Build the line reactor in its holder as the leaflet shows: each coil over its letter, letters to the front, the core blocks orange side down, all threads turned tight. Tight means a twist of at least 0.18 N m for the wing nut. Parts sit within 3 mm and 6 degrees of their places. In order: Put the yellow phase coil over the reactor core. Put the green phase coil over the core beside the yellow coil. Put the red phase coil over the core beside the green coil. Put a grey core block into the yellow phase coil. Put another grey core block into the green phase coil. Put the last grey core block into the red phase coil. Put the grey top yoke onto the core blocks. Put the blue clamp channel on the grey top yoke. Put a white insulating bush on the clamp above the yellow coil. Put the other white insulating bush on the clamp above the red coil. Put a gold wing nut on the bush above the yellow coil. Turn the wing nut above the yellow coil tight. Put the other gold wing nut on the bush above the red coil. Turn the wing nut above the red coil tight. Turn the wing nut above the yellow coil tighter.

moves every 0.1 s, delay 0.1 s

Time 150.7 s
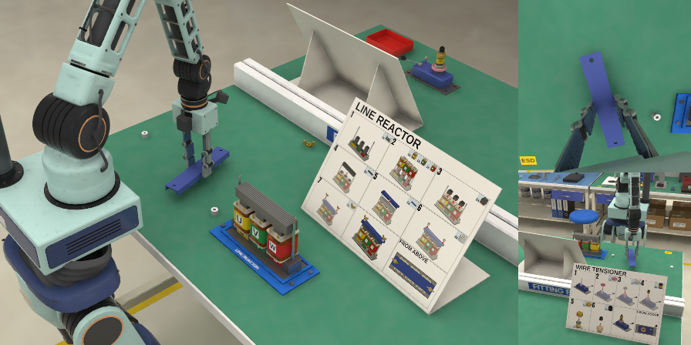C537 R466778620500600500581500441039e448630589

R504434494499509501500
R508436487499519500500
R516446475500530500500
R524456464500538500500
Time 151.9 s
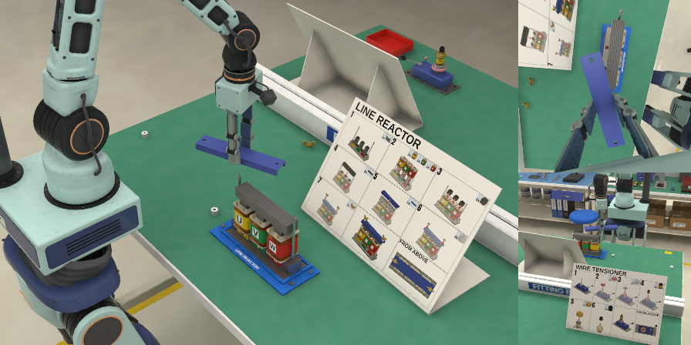C537 R495736574500600501445500416039e433609551

R529502455499523500500
R523511465499511499500
R513517481499504499500
R505517493
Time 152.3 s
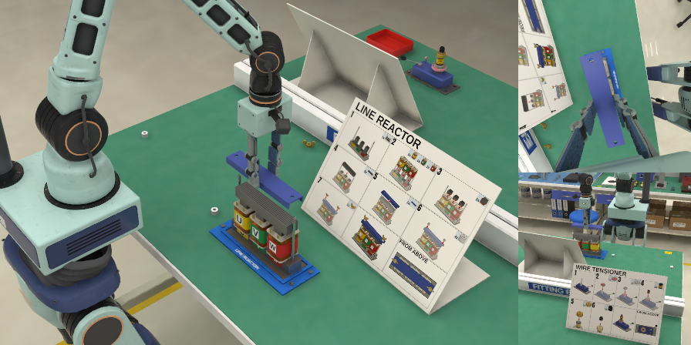C537 R507739556500600500422500437039e440611551

R500510500
hold
hold
hold
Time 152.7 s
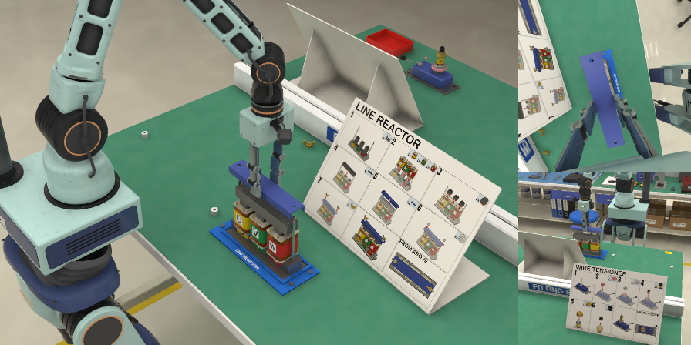C537 R507743555500600500422500437039e444612553

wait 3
R500500500
R501502499
R501504499
R500504499
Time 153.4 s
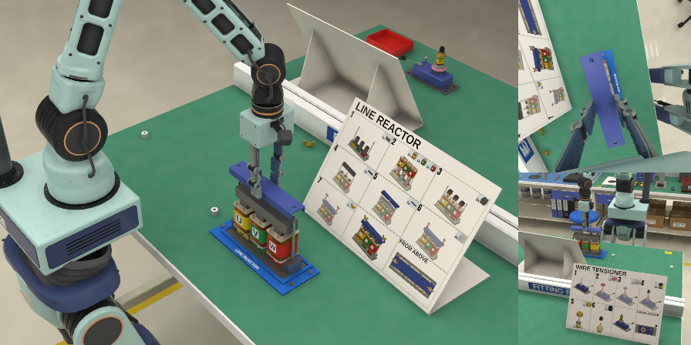C537 R508744555500600500422500437039e445612553

R500504499
R500504499
R500504500
R499504500
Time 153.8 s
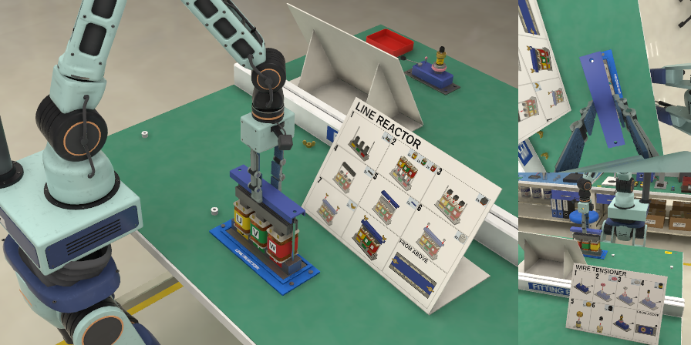C537 R508746555500600500422500437039e447613554

R499504500
R500504500
R500504500
R500504500
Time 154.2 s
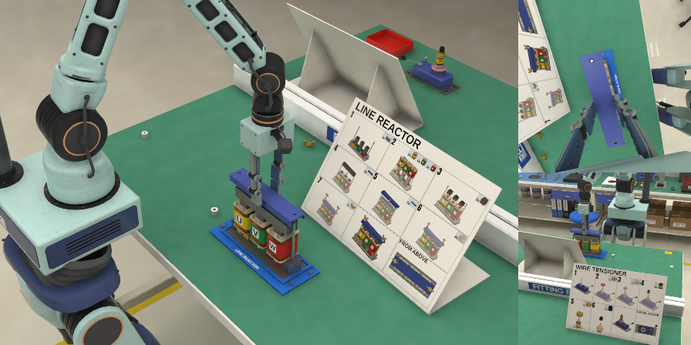C537 R508748555500600500422500437039e448614555

R500504500
R500504500
R499504500
R499504500
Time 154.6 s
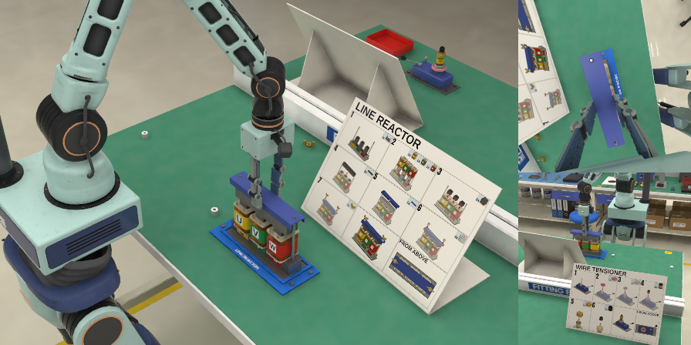C537 R508751555500600500422500437039e450615555

R500504500
R500504500
R500503500501500500500
R500503500
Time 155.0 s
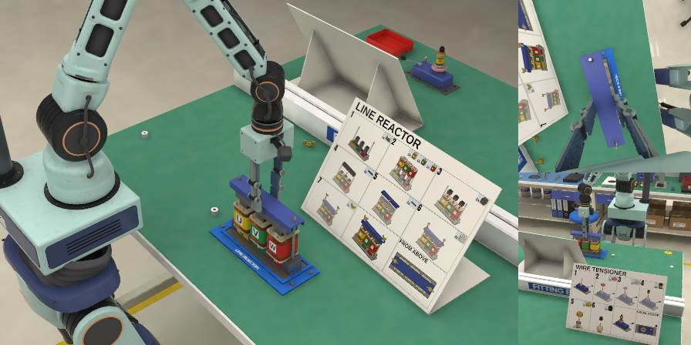C537 R508753555500600500423500437039e451615556

R500503500
hold
hold
R500500500500500500511
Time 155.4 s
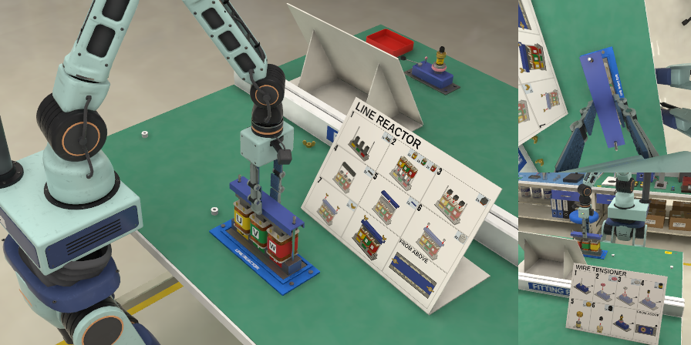C537 R508754555500600501422500437039e453616556

hold
hold
hold
hold
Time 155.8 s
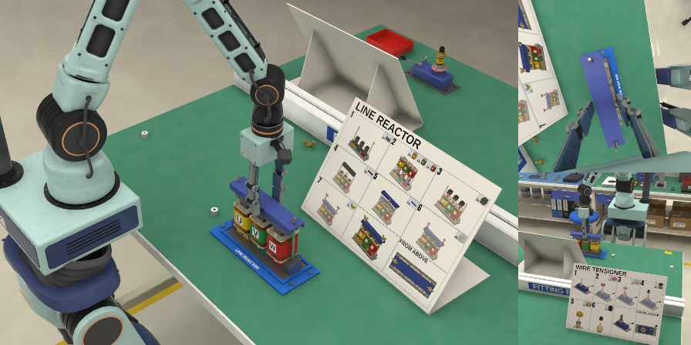C537 R508754555500600501422500437050e453616556

hold
R500487500500500500486
R498473502
R489464511500498500500
R479465522500495500500
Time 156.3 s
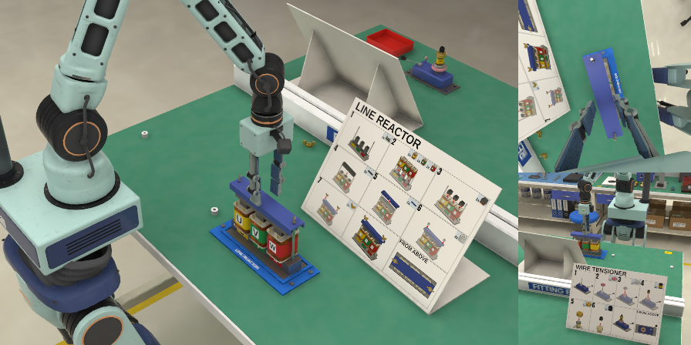C537 R506744557500600501423501436036e444612553

R469476534500491500500
R463491540499489501500
R460502544499487501500
R460509543500487501500
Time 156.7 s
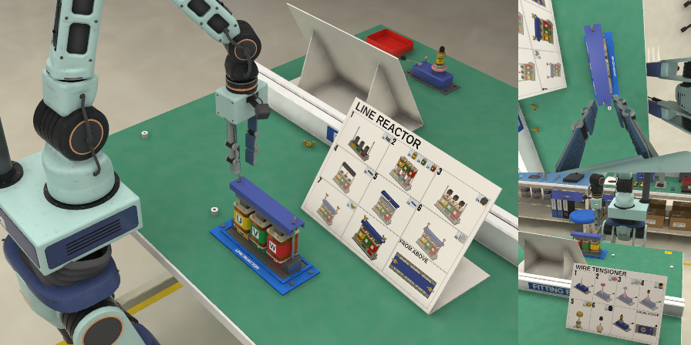C537 R493738571500600500432500426036e433609550

R465523537501488501500
R473538530501489501500
R483550519501493501500
R490555510501497500500
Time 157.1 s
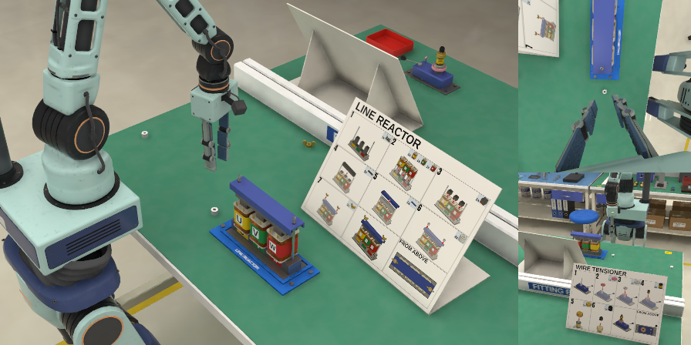C537 R479751586500600500447500416036e433610557

R496553503501499500500
R499547500
R501535500
R500525500
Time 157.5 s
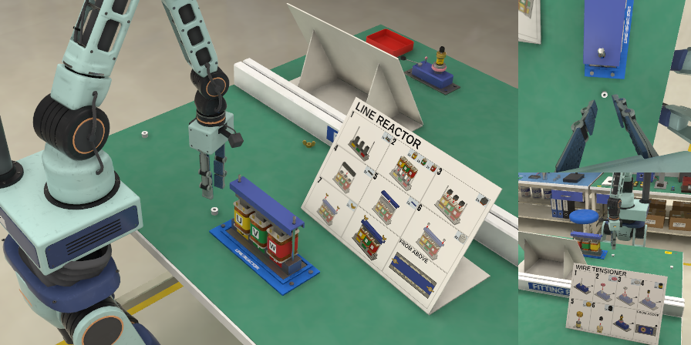C537 R477772588499600500448499415036e448619572

R500513499
R500504499
hold
R500500500
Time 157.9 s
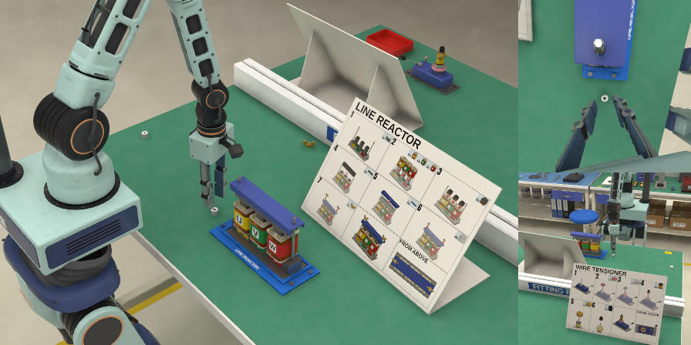C537 R477777588500600500448500415036e454624575

hold
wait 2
R500511500500498500500
R500521501500496500500
R500522501
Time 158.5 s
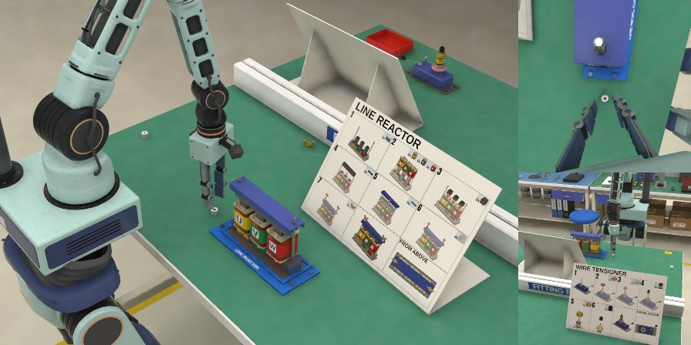C537 R477779588500600500449500414036e456625576

R500515500500499500500
R500507499
R500502500
hold
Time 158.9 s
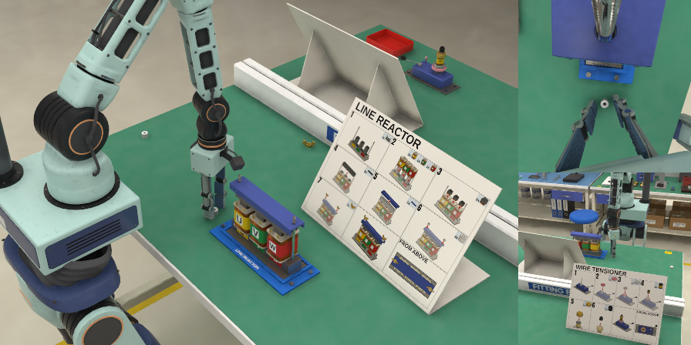C537 R478786588500600500451500413036e462630579

R500500500500500500470
hold
hold
hold
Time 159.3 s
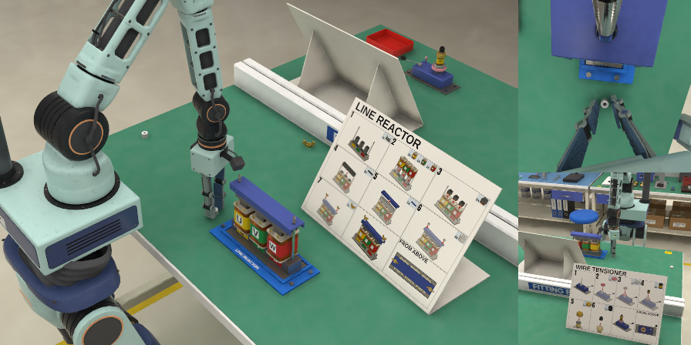C537 R478786588500600500451500413021e462630579

hold
hold
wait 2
R500489500
R500476500
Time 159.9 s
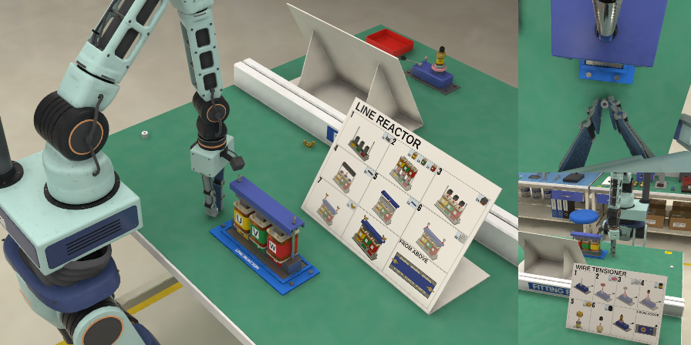C537 R478786588500600500451500413016e462630579

R499461500
R500451500e460468474
R502444498500501500500
R504442495499502500500
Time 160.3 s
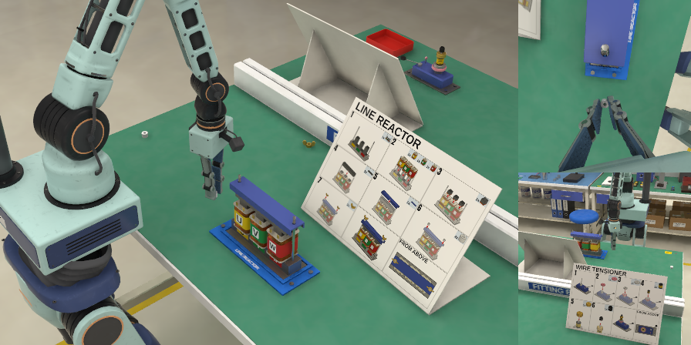C537 R478767588500600501451501413016e444615566

R508444492499504501500
R515446487499506501500
R524456478499506501500
R530469472499506500500
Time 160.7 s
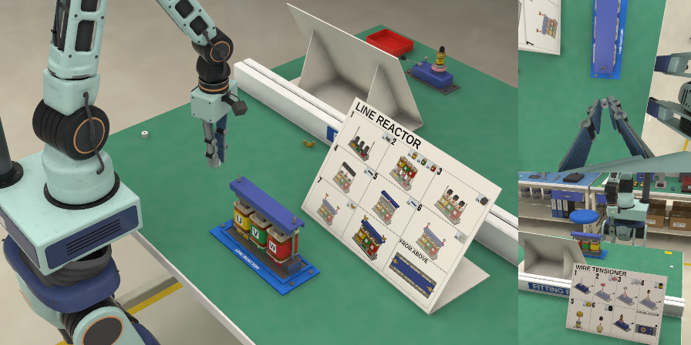C537 R481745585500600501446501416016e432609554

R528489473499504500500
R522505478
R513514488
R505514496
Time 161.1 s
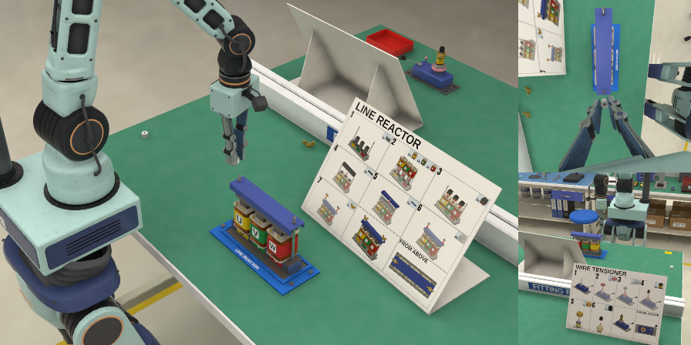C537 R493740573499600500442500419016e434609552

R500509500
hold
R500500500
hold
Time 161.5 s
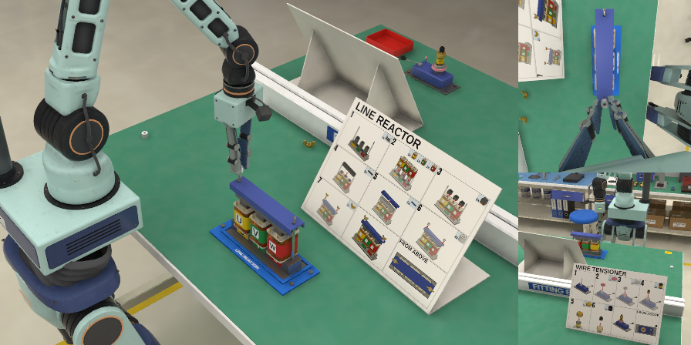C537 R493743573500600500442500419016e436610553

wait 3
R500501500
R500504500
R500506500
R500506500
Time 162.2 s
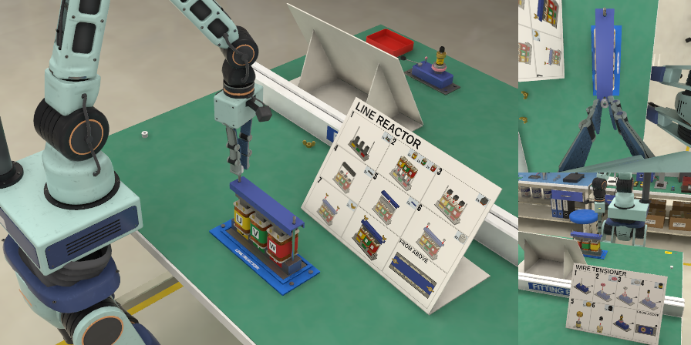C537 R493744573500600500442500419016e437610554

R500505499
R500505500
R500506500
R500506500
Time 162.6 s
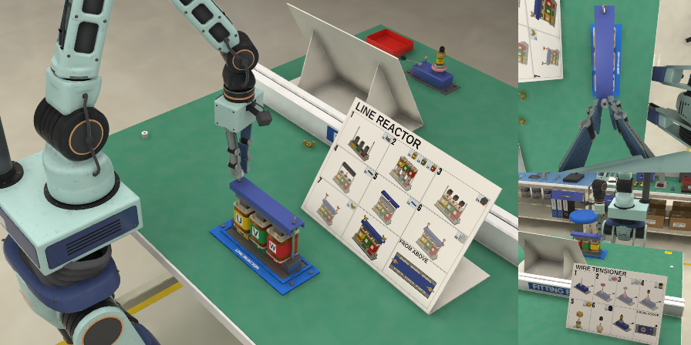C537 R493746573500600500442500419016e438611555

R500505500
R500505500
R500506500
R500506500
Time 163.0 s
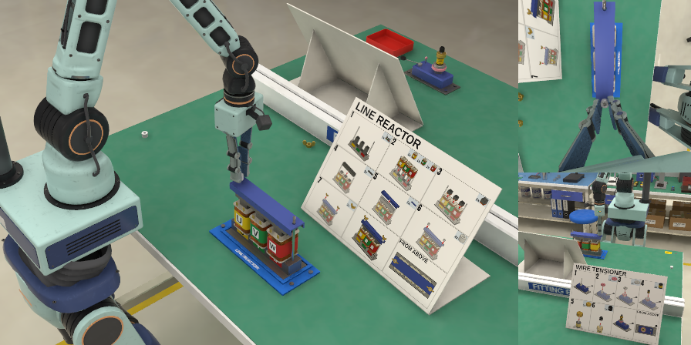C537 R493748572500600500442500419016e440611556

R500504500
hold
hold
R500501500500500500512
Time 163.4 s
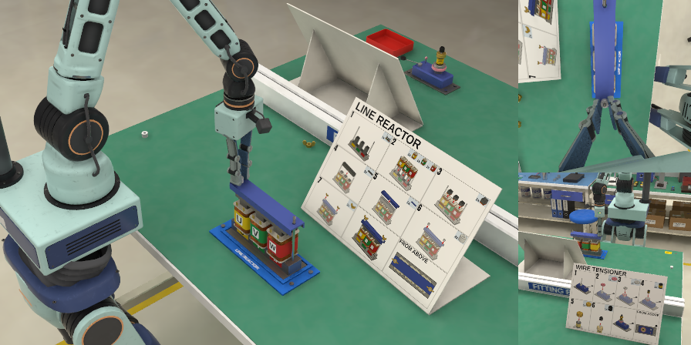C537 R493750572500600500442500419016e441612557

hold
hold
hold
hold
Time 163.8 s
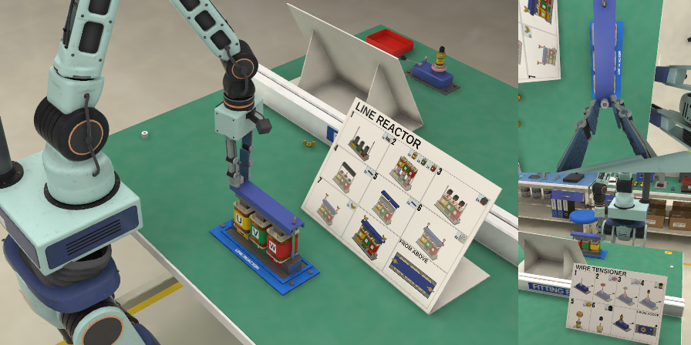C537 R493750573500600500442500419028e441612557

hold
R500485501500500500508
R498471504
R487469517500499500500
R476478533500498500500
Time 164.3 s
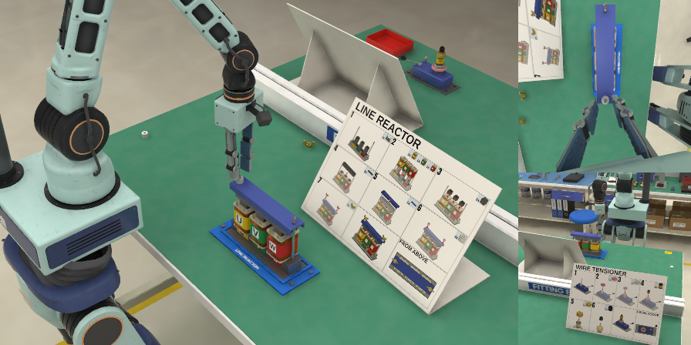C537 R493744573500600500442500419036e436610554

R469495544500497500500
R466511549500496501500
R465520550500495501500
R465521550501494500500
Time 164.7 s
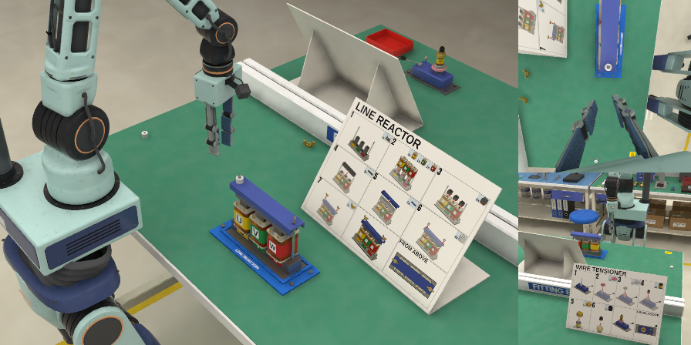C537 R480741591500600500445500416036e430609555

R464520550501494500500
R464520550501494501500
R464521551501494501500
R465521550501494500500
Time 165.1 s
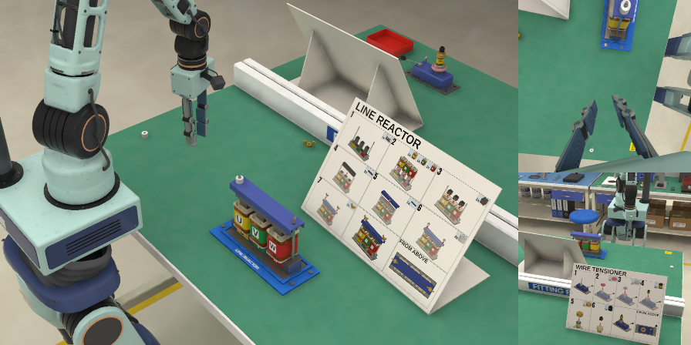C537 R465750613500600499453499412036e431613568

R465520549501494500500
R465520549501494501500
R466520550501494501500
R465521551501494500500
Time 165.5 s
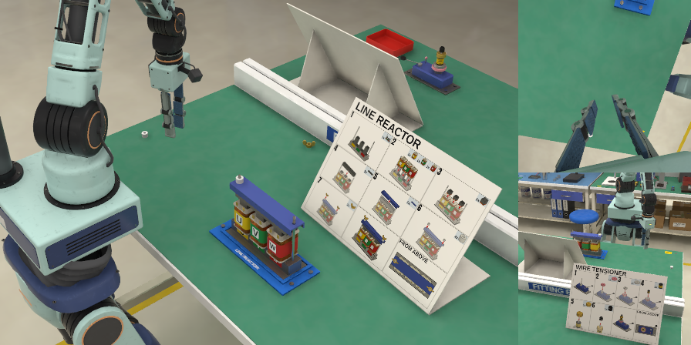C537 R450759635500600499461499408036e429620585

R465521550502495500500
R466521548502496500500
R470520544501497500500
R474520538501497500500
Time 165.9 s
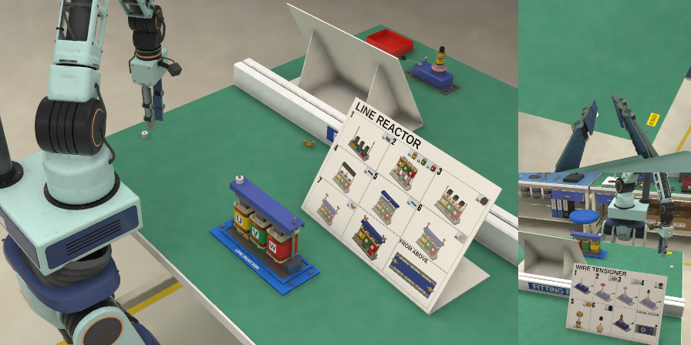C537 R434768657500600500469499405036e423632601

R483520526
R491518514
R497510506
R499503502
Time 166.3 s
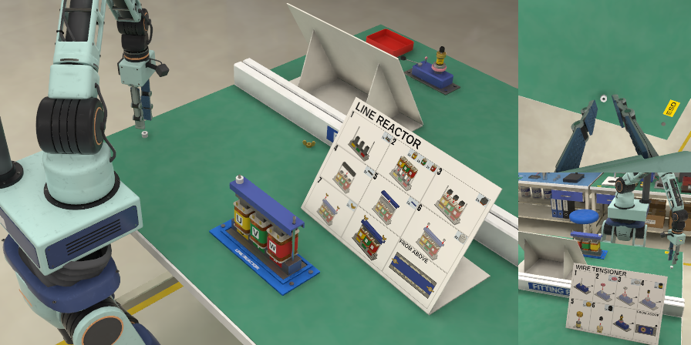C537 R426777669500600500471500404036e419643611

hold
hold
R501500500
hold
